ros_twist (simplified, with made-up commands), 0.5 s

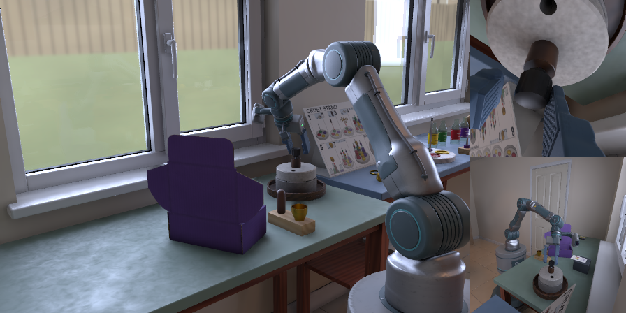R 747 -76 159, 36 -41 -84, 75 66 0, 43. Base. Camera -608 656 516, 91 -34 -24, -36 -93 -3

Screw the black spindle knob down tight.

twist: {linear: {x: -0.024, y: 0.020, z: -0.009}, angular: {x: 0.22, y: 0.50, z: 1.44}}
gripper: {position: 0.043}
cmd_vel: {linear: {x: 0.000, y: 0.000}, angular: {z: 0.000}}
